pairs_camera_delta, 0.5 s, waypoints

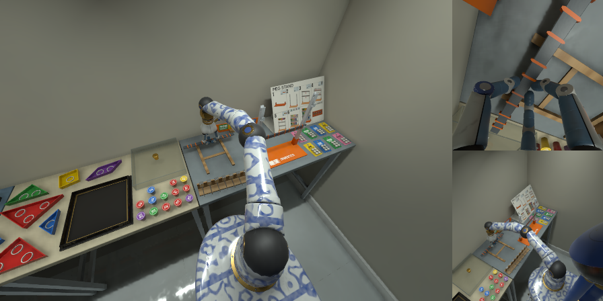R -97 -58 973, -1 64 77, 38 71 -59, 18, tips 0 -23 146, 10 9 144, -11 10 143. Base. Head -22 48. Camera 738, 0 -67 -74

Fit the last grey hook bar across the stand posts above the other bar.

position x=+67 y=-104 z=-149 rotation rx=+30.4 ry=-1.8 rz=+9.8 grip=-15 thumb thumb_x=+0 thumb_y=+8 thumb_z=-3 index index_x=-2 index_y=-5 index_z=-2 middle middle_x=+0 middle_y=-4 middle_z=-1 | base forward=+0 left=+0 turn_left=+0.0
